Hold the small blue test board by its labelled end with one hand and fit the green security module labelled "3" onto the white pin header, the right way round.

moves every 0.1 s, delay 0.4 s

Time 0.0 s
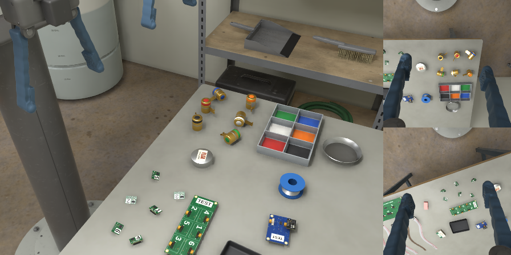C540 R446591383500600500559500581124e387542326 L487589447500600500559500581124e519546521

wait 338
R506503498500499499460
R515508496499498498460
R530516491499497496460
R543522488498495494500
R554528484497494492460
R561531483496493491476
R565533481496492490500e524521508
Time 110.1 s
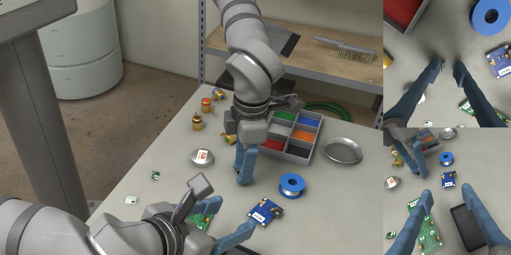C540 R515633350559553561571500430054e399597341 L525652391500600500510500400024e510574472

L500496497500500500508
L500489499
L500483502
L500481504
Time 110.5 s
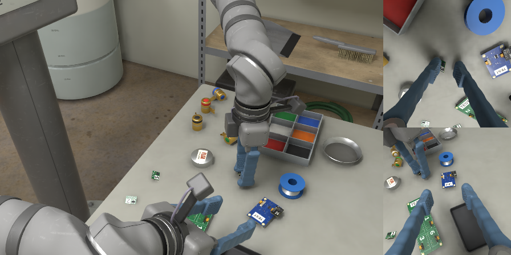C540 R515633350559553561571500430054e399597341 L525652390500600500510500400024e509574470

L499483505
L500488503
hold
hold
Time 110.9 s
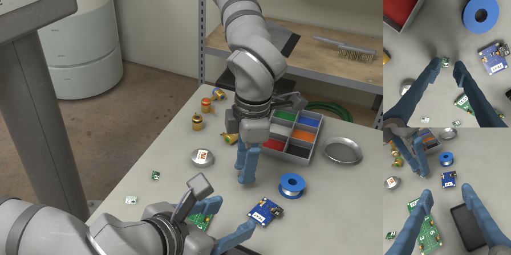C540 R515633350559553561571500430054e399597341 L525648390500600500510500400032e510571471

hold
hold
hold
hold
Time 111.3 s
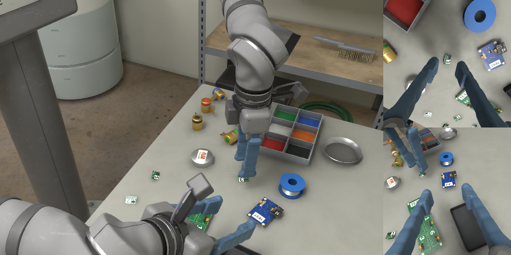C540 R515633350559553561571500430054e399597341 L525645390500600500510500400032e511569472

hold
hold
hold
hold
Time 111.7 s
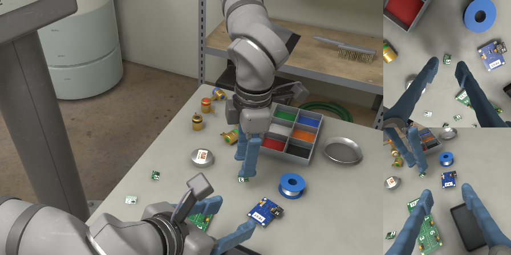C540 R515633350559553561571500430054e399597341 L525645391500600500510500401032e511569472

hold
hold
hold
hold
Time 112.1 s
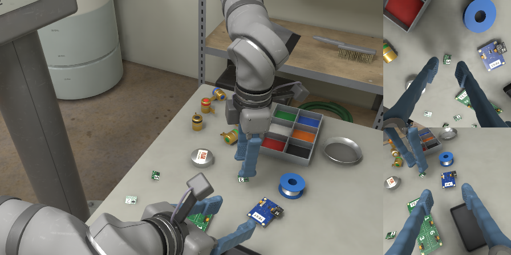C540 R515633350559553561571500430054e399597341 L525645390500600500510500401032e511569472

hold
hold
hold
hold
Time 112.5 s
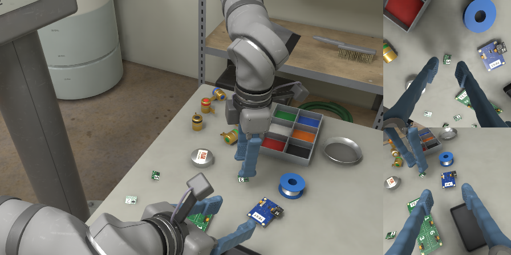C540 R515633350559553561571500430054e399597341 L525645390500600500510500400032e511569472

hold
hold
hold
hold
